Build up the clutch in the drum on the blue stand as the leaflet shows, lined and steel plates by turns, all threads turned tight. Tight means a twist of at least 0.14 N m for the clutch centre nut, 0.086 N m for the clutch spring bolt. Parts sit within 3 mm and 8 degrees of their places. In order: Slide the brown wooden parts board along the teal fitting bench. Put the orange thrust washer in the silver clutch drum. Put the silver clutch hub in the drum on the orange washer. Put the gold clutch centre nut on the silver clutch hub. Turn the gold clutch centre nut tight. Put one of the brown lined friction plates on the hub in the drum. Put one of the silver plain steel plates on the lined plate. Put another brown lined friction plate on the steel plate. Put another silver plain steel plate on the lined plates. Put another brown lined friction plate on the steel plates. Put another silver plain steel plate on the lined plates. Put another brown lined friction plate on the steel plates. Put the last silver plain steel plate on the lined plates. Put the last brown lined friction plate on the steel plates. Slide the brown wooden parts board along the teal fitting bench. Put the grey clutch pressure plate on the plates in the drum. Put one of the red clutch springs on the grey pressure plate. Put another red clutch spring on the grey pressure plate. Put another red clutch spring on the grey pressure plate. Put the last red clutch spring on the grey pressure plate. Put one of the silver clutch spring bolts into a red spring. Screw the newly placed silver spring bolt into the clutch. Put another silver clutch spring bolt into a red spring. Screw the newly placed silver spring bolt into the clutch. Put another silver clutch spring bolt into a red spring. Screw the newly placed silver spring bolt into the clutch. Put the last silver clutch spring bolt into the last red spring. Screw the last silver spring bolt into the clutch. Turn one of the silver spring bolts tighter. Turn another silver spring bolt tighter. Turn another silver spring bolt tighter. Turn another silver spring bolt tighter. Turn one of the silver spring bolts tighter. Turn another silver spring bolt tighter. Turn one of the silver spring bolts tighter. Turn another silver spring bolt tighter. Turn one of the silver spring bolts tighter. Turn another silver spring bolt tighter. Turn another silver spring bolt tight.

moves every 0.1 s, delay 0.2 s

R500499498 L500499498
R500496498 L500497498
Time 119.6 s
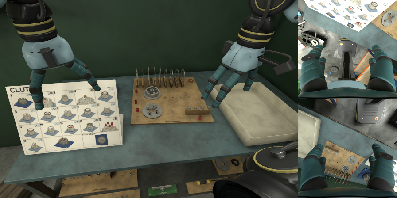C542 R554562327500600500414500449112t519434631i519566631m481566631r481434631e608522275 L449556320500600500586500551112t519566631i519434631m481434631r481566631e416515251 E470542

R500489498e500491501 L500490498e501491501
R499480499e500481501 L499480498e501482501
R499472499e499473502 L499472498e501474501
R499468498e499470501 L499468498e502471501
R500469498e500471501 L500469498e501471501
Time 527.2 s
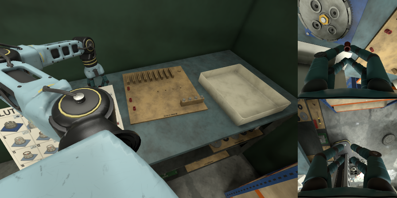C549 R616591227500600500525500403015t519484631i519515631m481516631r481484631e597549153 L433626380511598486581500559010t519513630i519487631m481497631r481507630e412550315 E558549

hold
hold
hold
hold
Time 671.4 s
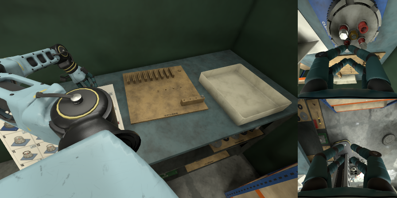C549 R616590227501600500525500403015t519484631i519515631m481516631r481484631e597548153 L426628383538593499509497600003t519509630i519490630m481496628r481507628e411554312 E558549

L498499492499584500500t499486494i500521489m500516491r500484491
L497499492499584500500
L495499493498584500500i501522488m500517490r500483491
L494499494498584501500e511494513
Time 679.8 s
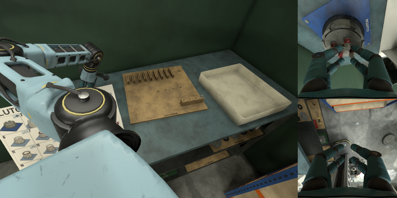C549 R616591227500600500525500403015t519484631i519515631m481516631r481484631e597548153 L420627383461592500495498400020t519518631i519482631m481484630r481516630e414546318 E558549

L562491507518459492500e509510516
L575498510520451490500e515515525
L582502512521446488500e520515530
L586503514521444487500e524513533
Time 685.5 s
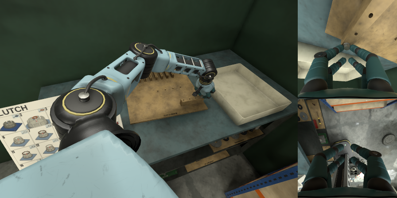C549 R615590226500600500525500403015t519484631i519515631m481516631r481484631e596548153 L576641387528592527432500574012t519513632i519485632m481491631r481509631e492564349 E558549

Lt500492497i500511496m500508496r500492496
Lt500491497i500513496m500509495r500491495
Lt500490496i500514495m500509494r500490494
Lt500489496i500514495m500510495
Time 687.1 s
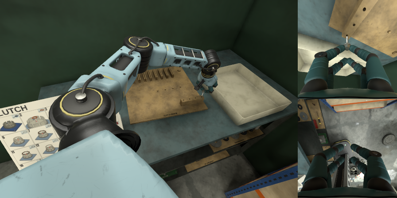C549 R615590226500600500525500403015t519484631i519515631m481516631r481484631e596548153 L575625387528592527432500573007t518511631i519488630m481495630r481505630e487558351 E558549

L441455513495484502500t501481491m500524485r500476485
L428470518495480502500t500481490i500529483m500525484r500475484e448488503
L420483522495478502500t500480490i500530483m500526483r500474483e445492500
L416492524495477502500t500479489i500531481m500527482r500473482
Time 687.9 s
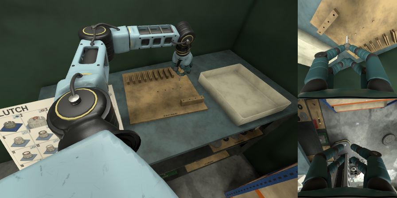C549 R615591226500600500525500403015t519484631i519515631m481516631r481484631e596548153 L535609398515595528409503541006t519511631i519488630m481495630r481505630e456552351 E558549

L411499517498475503500
L411499512499475502500
L410499508499475502500e454503474
Re501503500 L409499503500475502500e454506470
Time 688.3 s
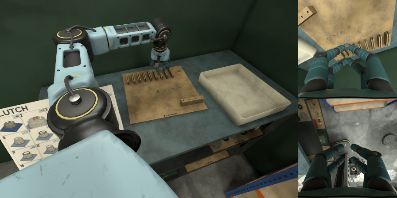C549 R615591226500600500525500403015t519484631i519515631m481516631r481484631e596548153 L508609404506596528401501517006t519510630i519488630m481495630r481505630e441552345 E558549

L408499498500475503500
L407500493501475503500
L406500489501475503500
L405500485502475502500t500478488i501535477e460502455
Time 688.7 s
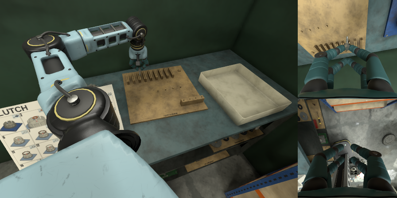C549 R615591226500600500525500403015t519484631i519515631m481516631r481484631e596548153 L480609404497596529400500490006t519510630i519488630m481495630r481505630e427553335 E558549

L405499482502475502500e463504452
L405499480503476502500e467504451
L405499479503476502500e471501450
L405500479504476502500e476501452
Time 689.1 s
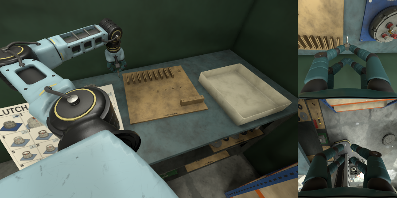C549 R615591226500600500525500403015t519484631i519515631m481516631r481484631e597548153 L451609400488595529406499465006t519510630i519488630m481495630r481505630e415554321 E558549

L406501480505476503500e481501456
L412506483505477503500e486504462
L422513486505480502500
L444522491503485502500
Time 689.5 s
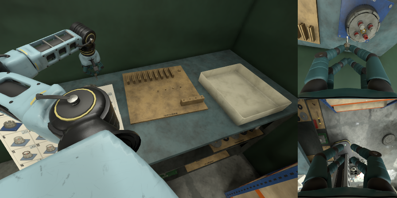C549 R616591227500600500525500403015t519484631i519515631m481516631r481484631e597548154 L422609394479593529418499443006t519510630i519488630m481495630r481505630e408555306 E558549

L466526494
L485521497501496501500
hold
hold
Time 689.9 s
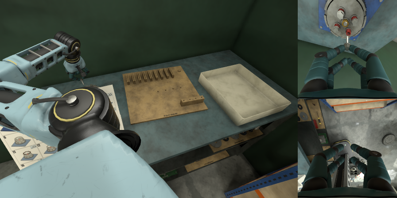C549 R616591227500600500525500403015t519484631i519515631m481516631r481484631e597548153 L408617392474592528426500433006t519510630i519488630m481495630r481505630e407557302 E558549

Li501535476
Li501535476
Li501535476
Li501535476
Li501535476
Li501535476
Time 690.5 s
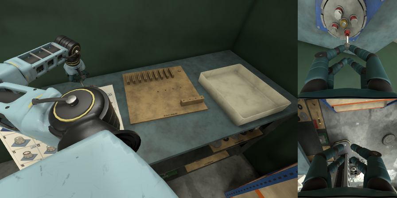C549 R616591227500600500525500403015t519484631i519515631m481516631r481484631e597548153 L408618392474592529426500433006t519510630i519488630m481495630r481505630e407557302 E558549

Li502535476
Li502535476
Li502535476
Li502535476
Li502535476
Li502535476
Li502535476
L500500498i502535476
L501501498i502535476
L501502497i502535476
L500504498i502535475
L500505498i502535475
L500506499t499478489i502535476
L500506499i502535476
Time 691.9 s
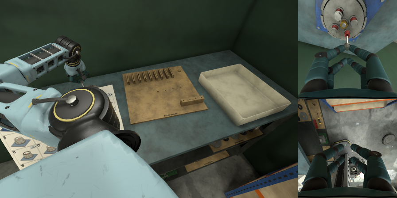C549 R616591227500600500525500403015t519484631i519515631m481516631r481484631e597548153 L408619392474592529426500433006t519510630i519488630m481495630r481505630e407557302 E558549

L500507499i502535476
L500507499t500478488i502535476
L499507499i502535476
L499506499i502535476
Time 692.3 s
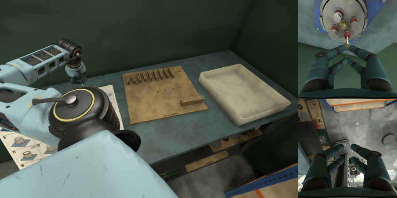C549 R616591227500600500525500403015t519484631i519515631m481516631r481484631e597548153 L408621392474592529426500433006t518511631i519488630m481495630r481505630e407558302 E558549

L499506499i502535476
L500506499i502535476
L500507499i502535476
L500507498i502535476
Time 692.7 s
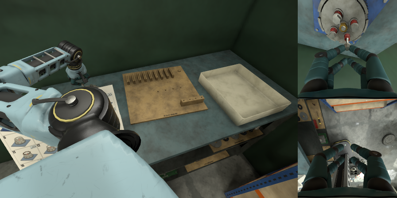C549 R616591227500600500525500403015t519484631i519515631m481516631r481484631e597548153 L408623392474592529426500433006t518511631i519488630m481495630r481505630e407558303 E558549

L500507498i502535476
L500506499i502535476
L500506499i502535476
L500506499i502535476
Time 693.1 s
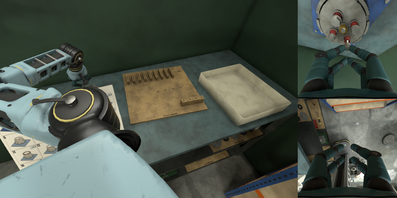C549 R616591227500600500525500403015t519484631i519515631m481516631r481484631e597548153 L408626392474592529426500433006t518511631i519488630m481495630r481505630e407559303 E558549

L500507499i502535476
Li502535476
L499503499i502535476
L500501498i502535476
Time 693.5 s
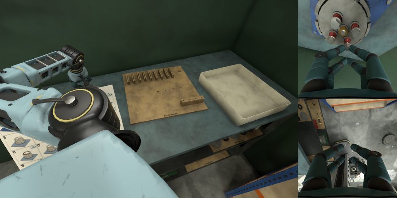C549 R616591227500600500525500403015t519484631i519515631m481516631r481484631e597548153 L408628392474592529426500433006t518511631i519488630m481495630r481505630e408559303 E558549

L500499498i502535476
Li502535476
Li502535476
Li502535476
Li502535475
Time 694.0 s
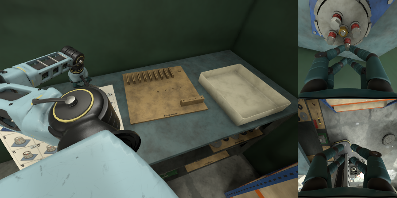C549 R616591227500600500525500403015t519484631i519515631m481516631r481484631e597548153 L408628392474592529426500433006t517511631i519488630m481495630r481505630e408559303 E558549

Li501535475
L500499498500505500500i501535475
L502499499500527500500i501535476
L504500500500551500500i501535476e495491484
L506499500500570500500i501535476e495482486
L506499500501579500500e497490490
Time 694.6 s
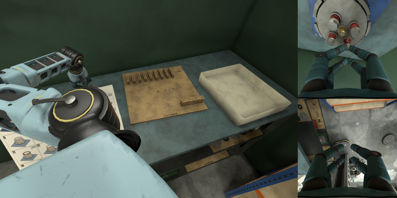C549 R616591227500600500525500403015t519484631i519515631m481516631r481484631e597548153 L409628392480592533414500449006t517511631i519489630m481495630r481505630e407558301 E558549

L506499499501582500500e500505495
L506499497502583500500e503520503
L506499496502583500500e506523517
L505499494502584499500e511522529
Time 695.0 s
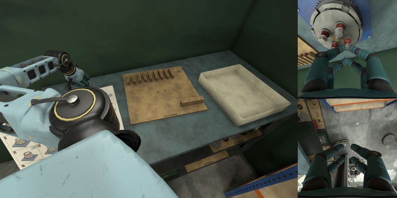C549 R616592227500600500525500403015t519484631i519515631m481516631r481484631e597549153 L411630393511593535405500531006t517511631i519489630m481495630r481505630e406559299 E558549

L505499493502585499500e516517541
L503499493501585498500
L502500492501584498500
L500500492500584499500
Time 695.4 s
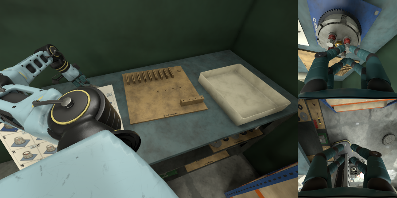C549 R615591227500600500525500403015t519484631i519515631m481516631r481484631e597548153 L414629391535593514464500593006t517511631i519489630m481495630r481505630e410564310 E558549

L499500492500584499500
L497499492500584500500
L496499493500584500500
L495499494500584500500e527495530
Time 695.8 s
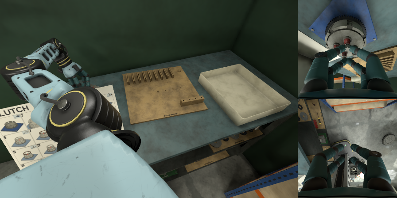C549 R615591227500600500525500403015t519484631i519515631m481516631r481484631e597549154 L414629388534592481550500587006t517511631i519489630m481495630r481505630e421562329 E558549

L494499496499584500500e516495516
L493499497499585500500e500494501
L493499498499585500500e488492490
L493499500499585500500e481491483
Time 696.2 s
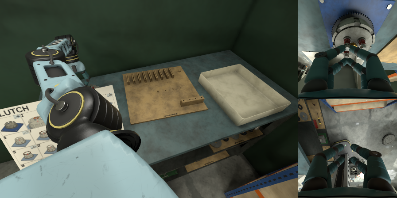C549 R616591227500600500525500403015t519484631i519515631m481516631r481484631e597549153 L411629386506592462599500516006t518511631i519489630m481495630r481505630e428560335 E558549

L494499501499584500500e477490478
L494499503499584500500e474492471
L496499504499583500500e473492467
L497499504499576500500t501484493i500526485m500522486r500478486
